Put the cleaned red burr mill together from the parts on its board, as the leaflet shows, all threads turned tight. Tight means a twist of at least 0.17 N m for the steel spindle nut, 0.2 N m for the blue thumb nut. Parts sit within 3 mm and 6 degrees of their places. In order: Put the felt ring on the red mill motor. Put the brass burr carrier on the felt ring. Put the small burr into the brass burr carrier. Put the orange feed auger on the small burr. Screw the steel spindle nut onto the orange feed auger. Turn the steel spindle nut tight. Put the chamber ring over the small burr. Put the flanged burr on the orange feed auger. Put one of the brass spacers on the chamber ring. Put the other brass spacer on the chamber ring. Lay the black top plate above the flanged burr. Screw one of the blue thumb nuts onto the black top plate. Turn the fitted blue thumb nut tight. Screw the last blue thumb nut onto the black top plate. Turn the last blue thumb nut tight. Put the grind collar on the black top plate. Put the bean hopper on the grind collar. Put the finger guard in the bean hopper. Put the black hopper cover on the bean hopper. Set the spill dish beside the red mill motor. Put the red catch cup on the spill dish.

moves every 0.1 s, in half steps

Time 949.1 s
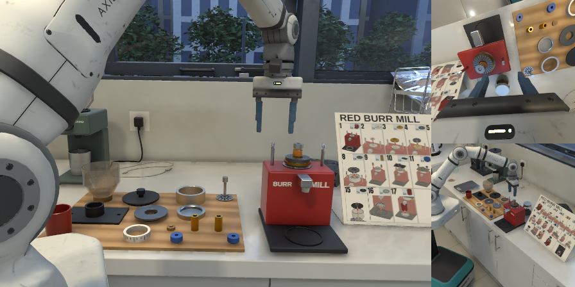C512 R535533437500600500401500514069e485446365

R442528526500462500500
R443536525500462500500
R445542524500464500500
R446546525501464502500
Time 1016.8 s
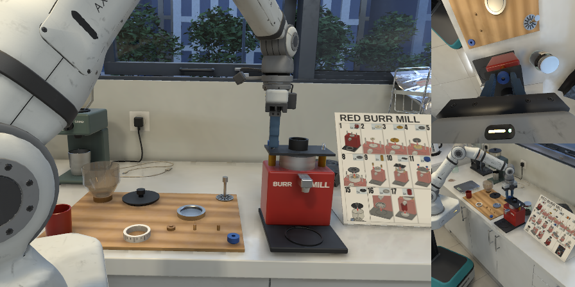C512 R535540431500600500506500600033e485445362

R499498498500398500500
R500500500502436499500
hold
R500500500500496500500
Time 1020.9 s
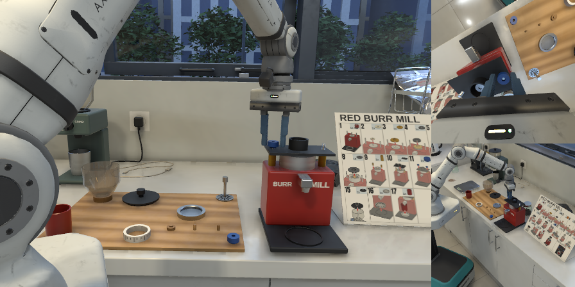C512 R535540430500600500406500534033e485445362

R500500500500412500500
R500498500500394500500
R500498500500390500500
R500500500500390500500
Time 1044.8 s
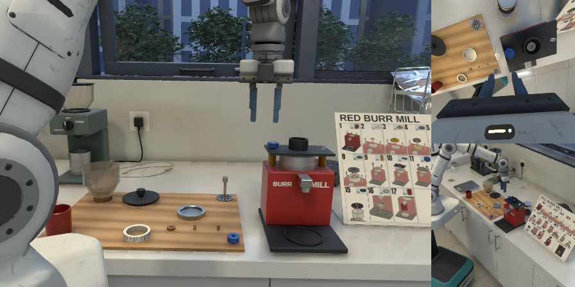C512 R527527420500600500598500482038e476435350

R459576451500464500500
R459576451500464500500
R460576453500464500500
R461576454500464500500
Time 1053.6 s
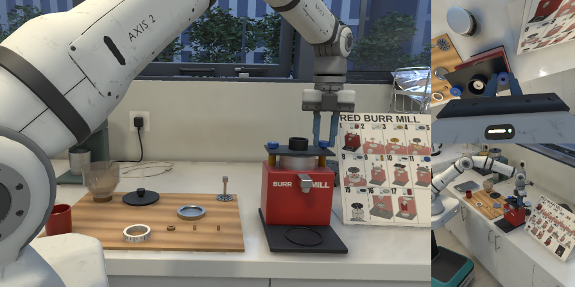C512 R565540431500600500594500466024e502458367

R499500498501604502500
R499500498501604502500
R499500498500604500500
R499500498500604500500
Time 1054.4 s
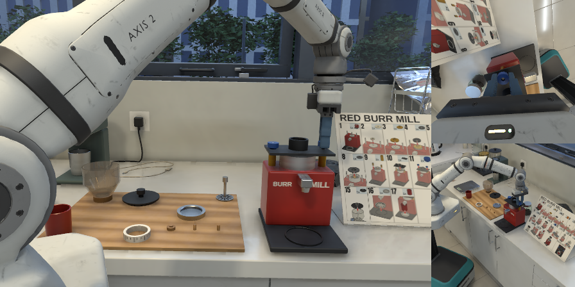C512 R565540430501600500467500406024e502458367

R499500498501604502500
R499500498501604502500
R499500498501604502500
R499500498501604502500
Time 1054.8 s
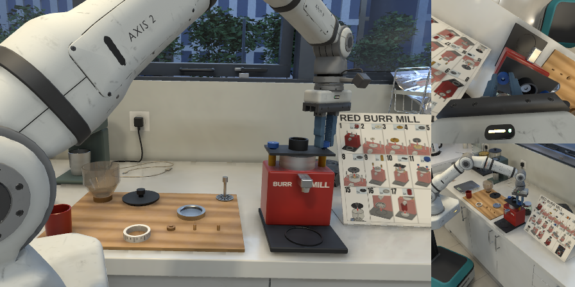C512 R565540430500600500410500457024e502459367

R499500498503604500500
R499500498502604499500
R499500498500604500500
R499500498500598500510
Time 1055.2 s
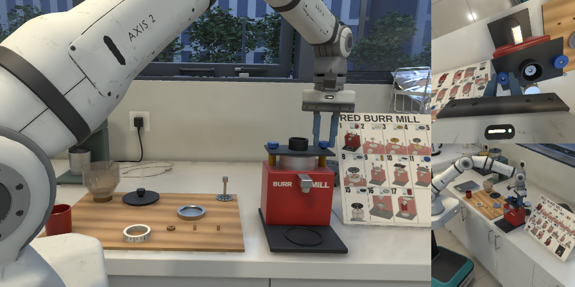C512 R565540430500600500406500533024e502458366

R499500498500562500509
hold
hold
R500498500500492500500
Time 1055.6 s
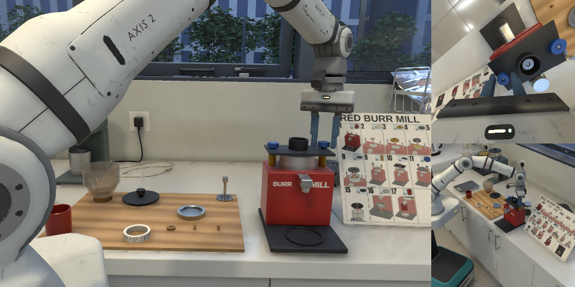C512 R565540430500600500413500549033e502458366

R500498500500456500500
R500500500500418500500
R500500500500400500500
R500500500500398500500
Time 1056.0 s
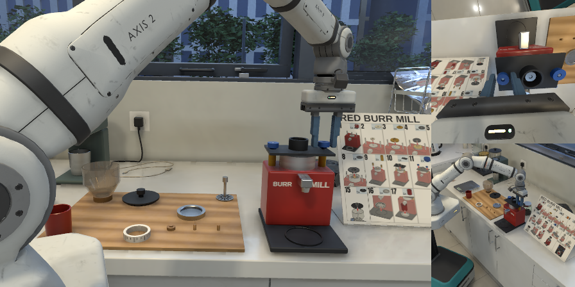C512 R565540430500600500400500491033e502458366

R500498500500398500500
R500498500500396500500
R500498500500396500500
R500500500500396500500
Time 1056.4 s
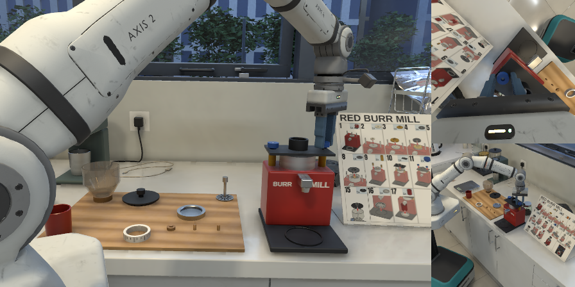C512 R565540430500600500436500423033e502458366

R500500500500396500500
R500500500499398498500
R499500498499398498500
R497498500500396500500
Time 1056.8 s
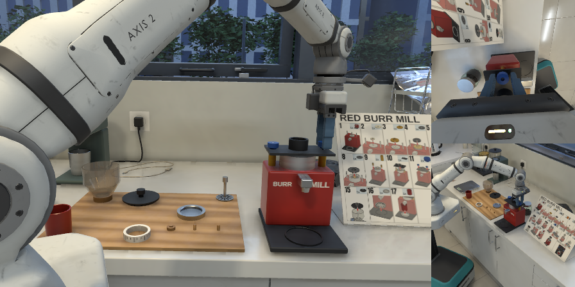C512 R565540430500600500508500400033e502458366

R500498500500396500500
R500500500500398500500
R500500500500398500500
R500500500499396498500
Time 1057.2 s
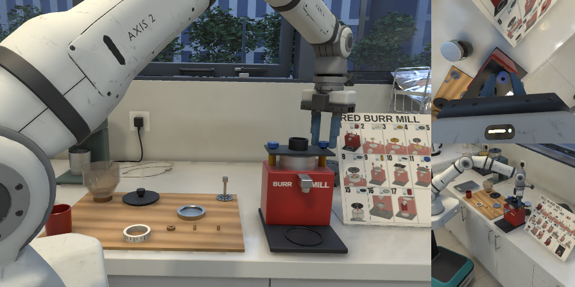C512 R565540430500600500576500434033e502458366

R500500500499396498500
R500500500500398500500
R500498500500398500500
R500498500499396498500
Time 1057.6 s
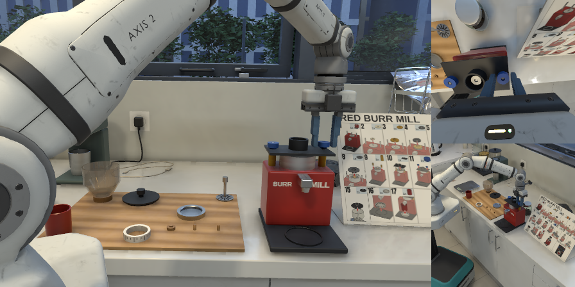C512 R565540430500600500600500506033e502458366

R500498500499396498500
R499500498500398500500
R499500498500398500500
R500500500500396500500
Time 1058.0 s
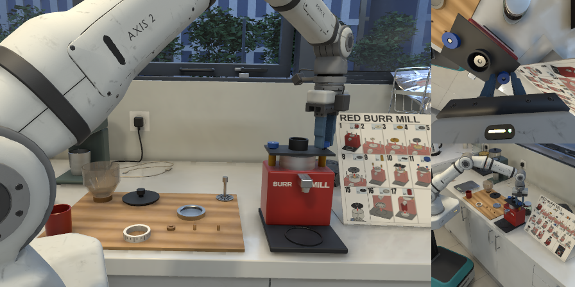C512 R565540430500600500567500575033e502458366

R500500500499396498500
R500500500499398498500
R498498501500398500500
R500498500500404500500
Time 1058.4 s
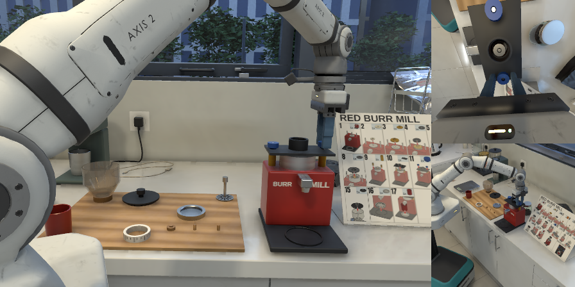C512 R565540430500600500496500600033e502458366

R500500500500440500500
R499500498500478500500
hold
R500498500500500500483
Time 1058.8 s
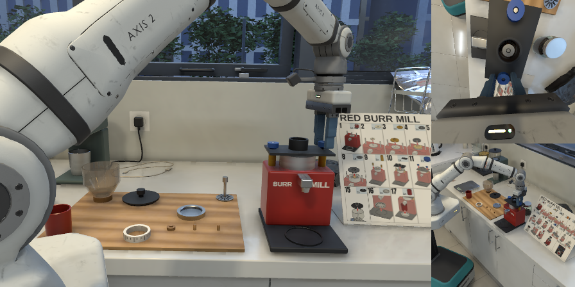C512 R565540430500600500478500597033e502458366

hold
R500500500
hold
hold
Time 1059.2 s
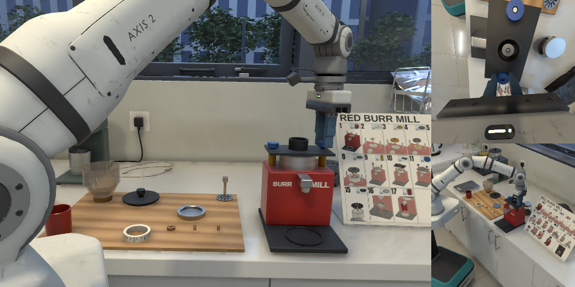C512 R565540430500600500478500597025e502458366

hold
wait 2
R499500498500544500500
R499500498500586500500
R499500498500602500500
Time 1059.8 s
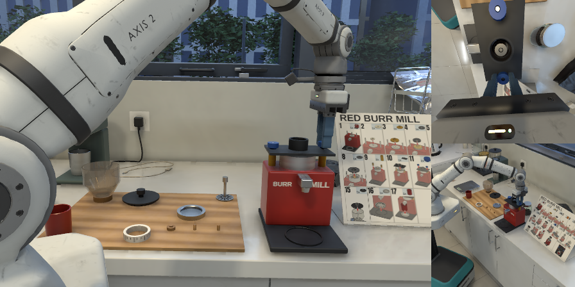C512 R565540430500600500509500600024e502458366

R499500498500604500500
R499500498500604500500
R499500498501604502500
R499500498503604500500
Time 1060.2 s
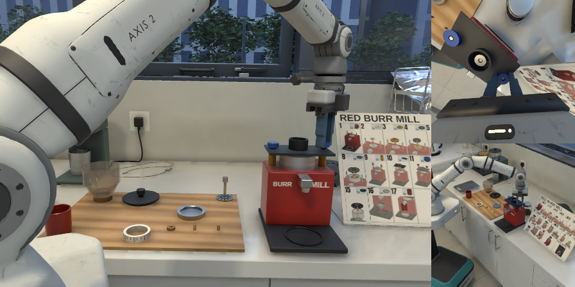C512 R565540431500600500577500564024e502459367

R499500498500602500500
R499500498500602500500
R499500498500604500500
R499500498500604500500
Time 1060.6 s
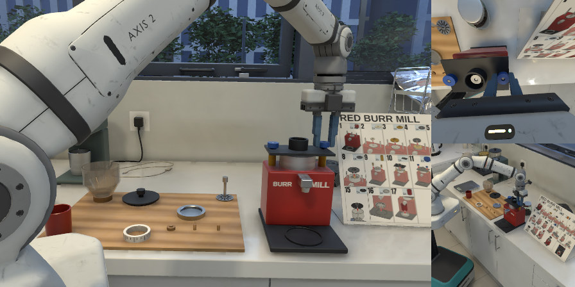C512 R565540431500600500600500492024e502458366

R499500498501602502500
R499500498501602502500
R499500498501604502500
R499500498501604502500
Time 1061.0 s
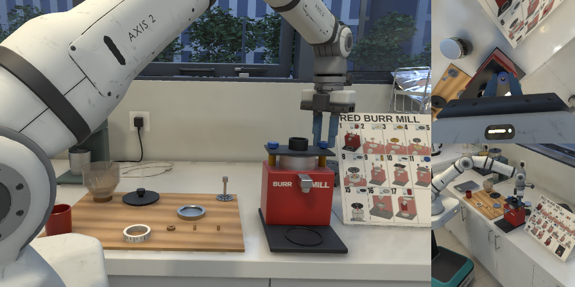C512 R565540431501600500566499424024e502458367

R499500498501604502500
R499500498501604502500
R499500498503602500500
R499500498503602500500
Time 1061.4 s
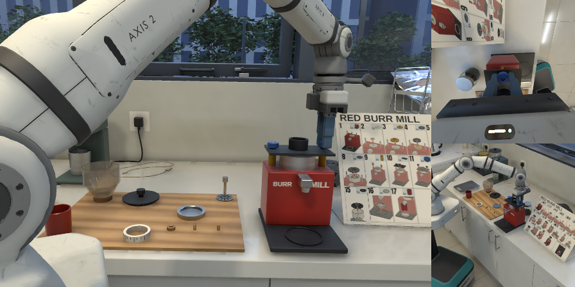C512 R565540430500600499494499400024e502459367

R499500498503604500500
R499500498501604502500
R499500498501604502500
R499500498503604500500
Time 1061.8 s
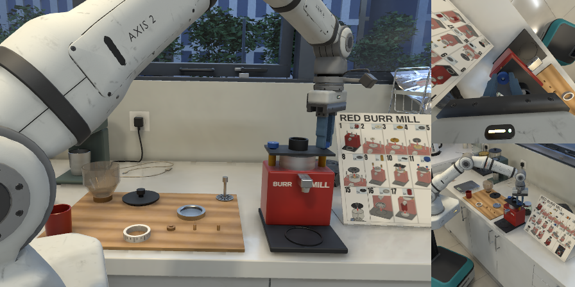C512 R565540430500600500425500434024e502459367

R499500498503602500500
R499500498500602500500
R499500498500604500500
R499500498500604500500
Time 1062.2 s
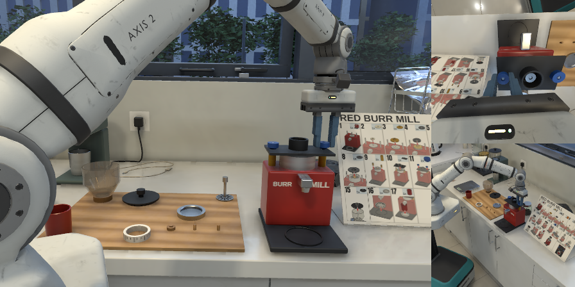C512 R565540430500600500400500505024e502458366

R499500498500596500510
R499500498500560500508
R499500498500522500500
hold
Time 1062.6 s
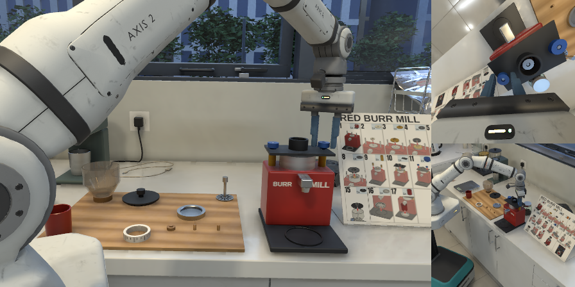C512 R565540430500600500413501550032e502458366

R501498502500492500500
R501500502500456500500
R500500500500418500500
R499500498500400500500
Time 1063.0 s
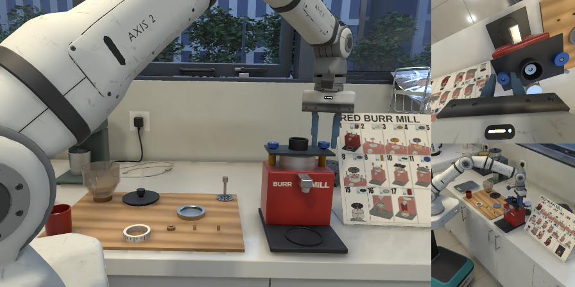C512 R565540430500600500402500520032e502458366

R500498500500396500500
R500498500500396500500
R500500500500398500500
R500500500500398500500
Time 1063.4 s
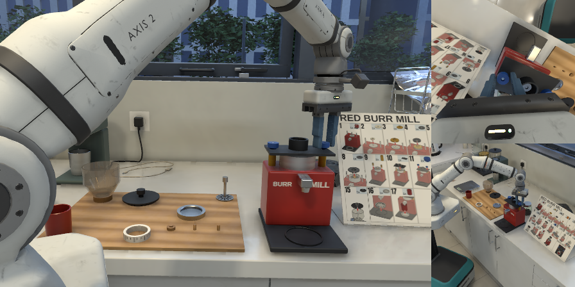C512 R565540430500600500416500445032e502458366

R500500500499396498500
R500500500499396498500
R497498500500396500500
R500498500500398500500
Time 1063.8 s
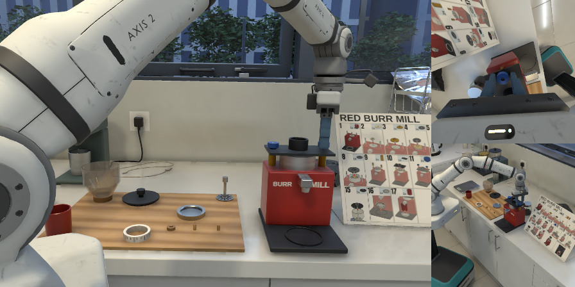C512 R565540430500600500479500402032e502458366

R500500500500398500500
R500500500499396498500
R500500500499396498500
R500498500500398500500
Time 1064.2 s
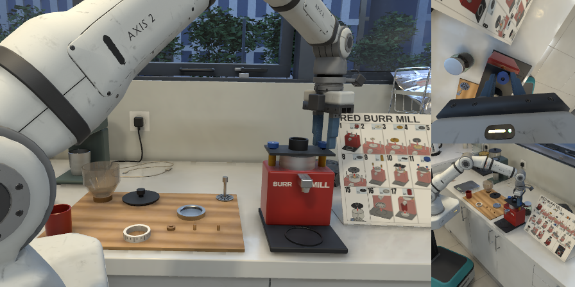C512 R565540430501600500554500416032e502458366

R500500500500398500500
R499500498499396498500
R499500498499396498500
R500498500500396500500
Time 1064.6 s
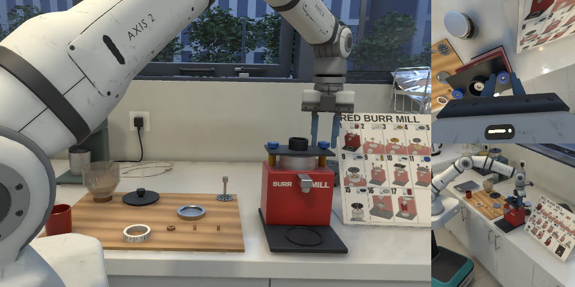C512 R565540430500600500597500478032e502458366

R500500500500398500500
R500500500499398498500
R500500500499396498500
R500500500499396498500
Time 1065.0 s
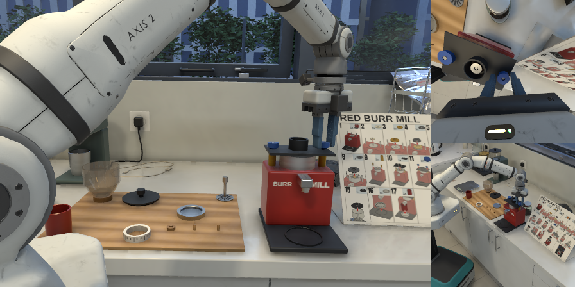C512 R565540430500600500585500553032e502458366

R500500500500398500500
R497498500500398500500
R499498498500396500500
R500498500499396498500
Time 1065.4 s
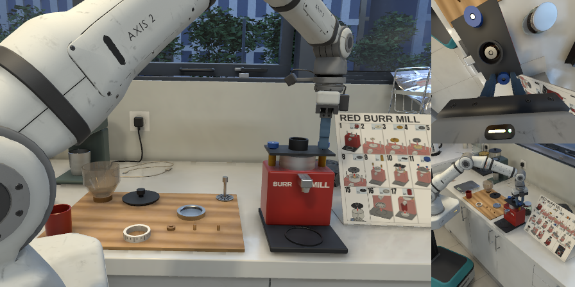C512 R565540430500600500524500597032e502458366

R500500500499404498500
R500500500500440500500
hold
hold
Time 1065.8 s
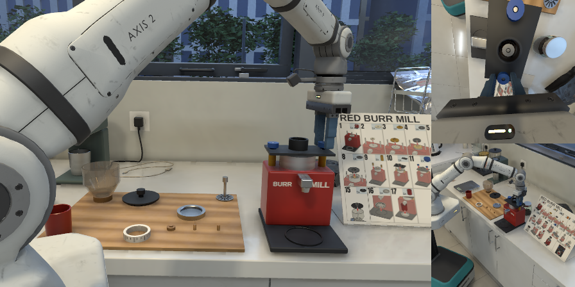C512 R565540430500600500478500598032e502458366

R500500500500500500484
hold
hold
hold
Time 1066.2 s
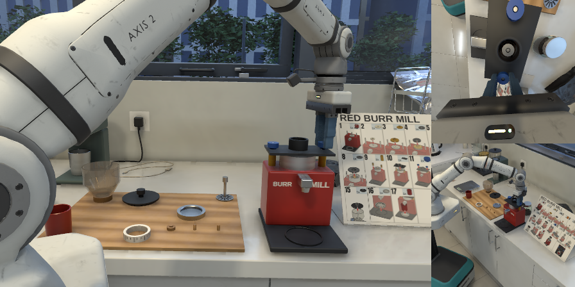C512 R565540430500600500478500597025e502459366

hold
hold
R499500498500544500500
R499500498500586500500
R499500498500602500500
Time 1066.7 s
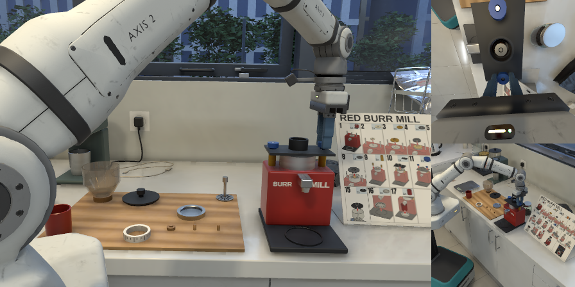C512 R565540430500600500509500600025e502458366

R499500498500604500500
R499500498501604502500
R499500498501604502500
R499500498500604500500
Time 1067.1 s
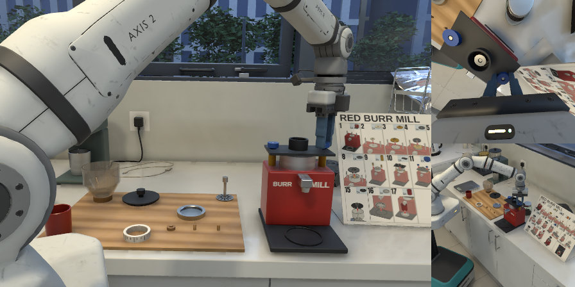C512 R565540430500600500576500564025e502458366

R499500498500604500500
R499500498500604500500
R499500498500604500500
R499500498501602502500
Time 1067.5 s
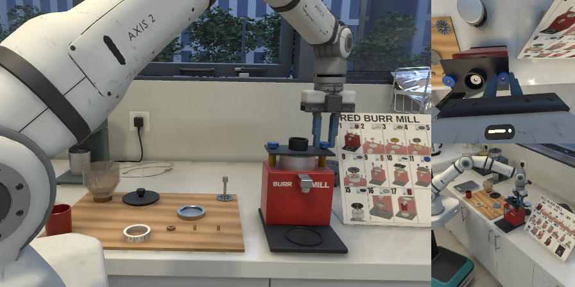C512 R565540430500600500600500492025e502458366

R499500498501602502500
R499500498500604500500
R500500500500604500500
R500500500501604502500
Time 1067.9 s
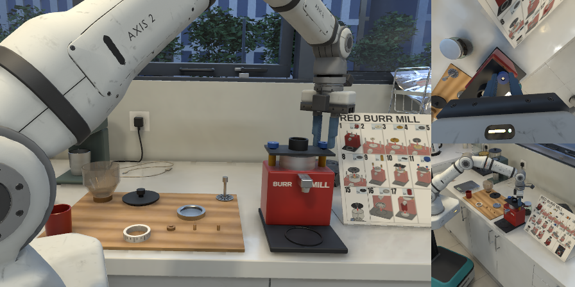C512 R565540430500600500565500424025e502458366

R500500500501604502500
R500500500501602502500
R499500498501602502500
R499500498501604502500
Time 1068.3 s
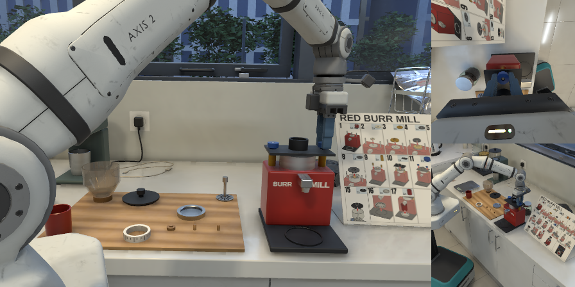C512 R565540430500600500494500400025e502459367

R499500498501604502500
R499500498501604502500
R500500497500604500500
R500500497500604500500
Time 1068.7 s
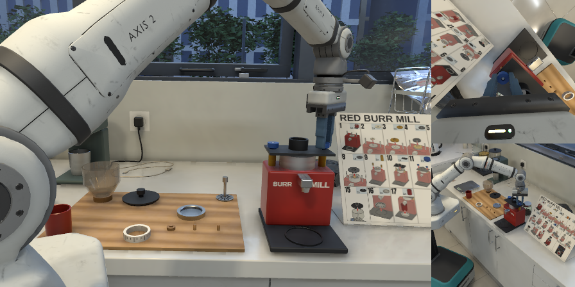C512 R565540431500600500425500434025e502459367

R500500497500602500500
R500500497500602500500
R499500498501604502500
R499500498501604502500
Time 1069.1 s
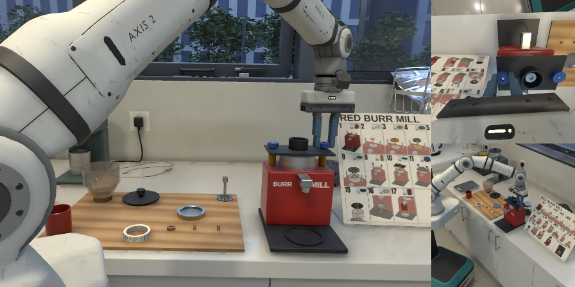C512 R565540431500600500400500505025e502459367

R499500498501596502510
R499500498500560500508
R499500498500522500500
hold
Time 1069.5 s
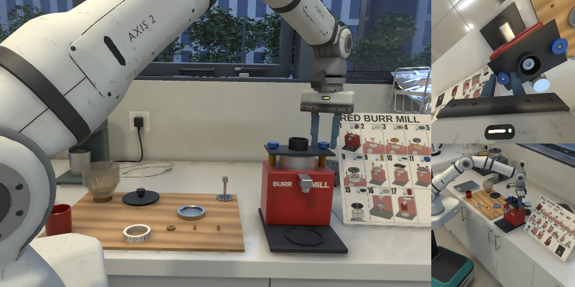C512 R565540430500600499413501550033e502459367

R500498500501492502500
R500498500500456500500
R499500498500418500500
R499500498500400500500
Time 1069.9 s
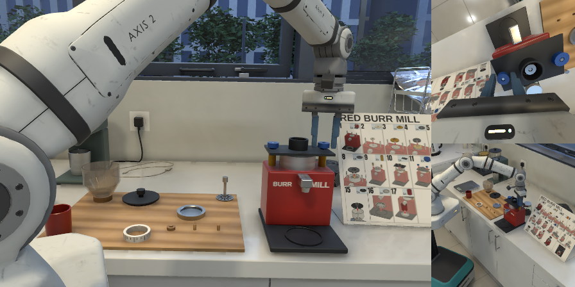C512 R565540430500600500402500520033e502459367

R500500500500396500500
R500498500500396500500
R500500500500398500500
R500500500500398500500
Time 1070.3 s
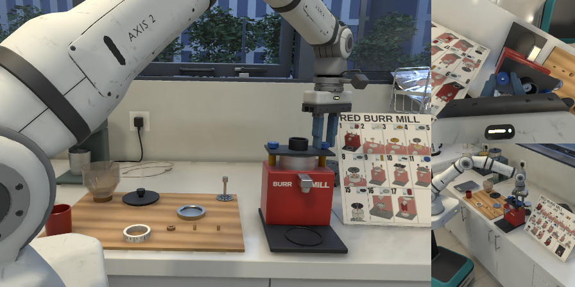C512 R565540430500600500416500445033e502459366

R500500500500396500500
R500498500499396498500
R500498500499398498500
R498500501500398500500
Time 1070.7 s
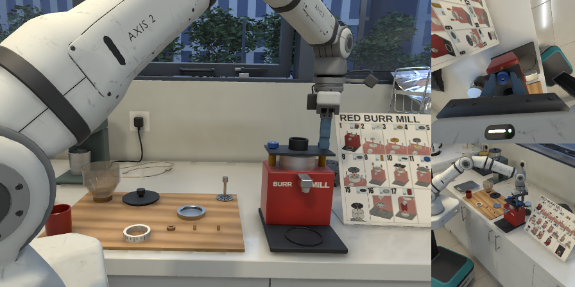C512 R565540430500600500479500402033e502459367

R500500500500396500500
R499500498500396500500
R499498498500396500500
R500500500499398498500
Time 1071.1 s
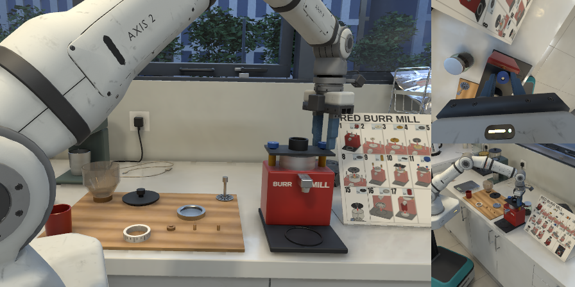C512 R565540430500600500554500416033e502458366

R500500500499398498500
R500500500500396500500
R500498500500396500500
R500500500499398498500
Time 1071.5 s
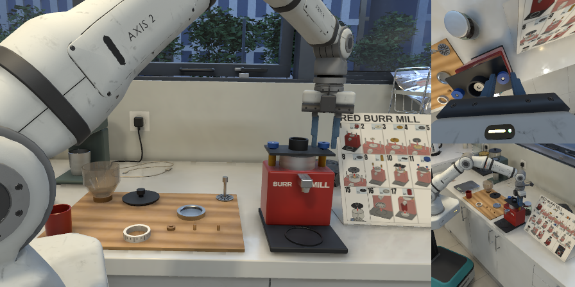C512 R565540430500600500597500478033e502458366

R500500500499398498500
R500500500500396500500
R500498500500396500500
R499498498500396500500
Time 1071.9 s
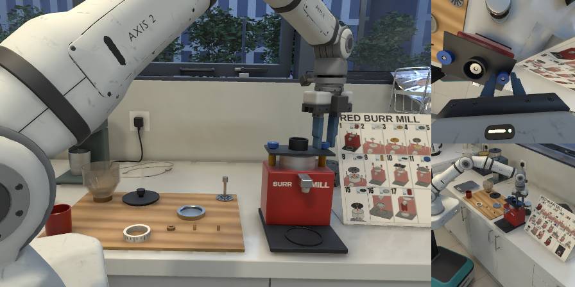C512 R565540430500600500585500553033e502459366

R499498498499398498500
R500500500499398498500
R500500500500396500500
R500500500500396500500
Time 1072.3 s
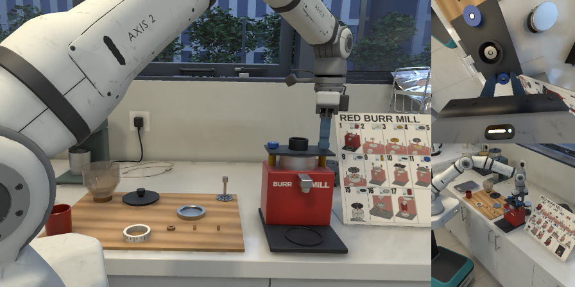C512 R565540430500600500524500597033e502459366

R500500500500404500500
R498500501500440500500
hold
hold
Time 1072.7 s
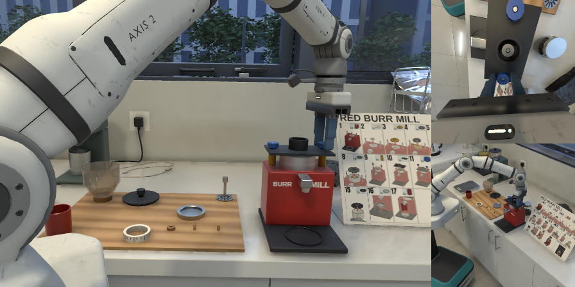C512 R565540430500600500478500598033e502459367

R499498498500500500483
hold
hold
R502500499
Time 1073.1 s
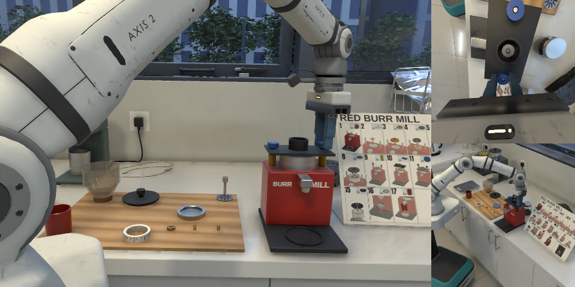C512 R565540430500600500478500597025e502458366

hold
hold
R502500499500544500500
R502500499500588500500
R502500499500602500500
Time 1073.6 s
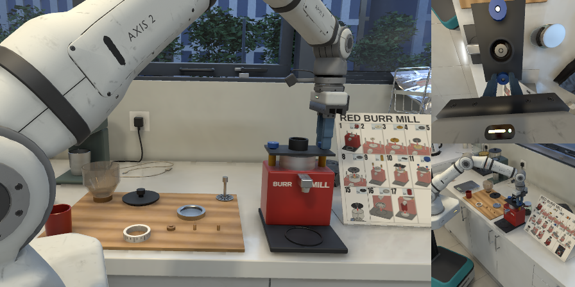C512 R565540430500600500509500600025e502459366

R502500499500604500500
R502500499500604500500
R500500497500604500500
R500500497500606500500
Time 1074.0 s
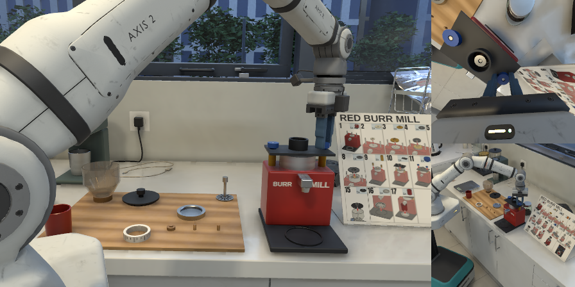C512 R565540431500600500576500565025e502459367

R500500497500606500500
R500500497500604500500
R499500498500604500500
R499500498501604502500
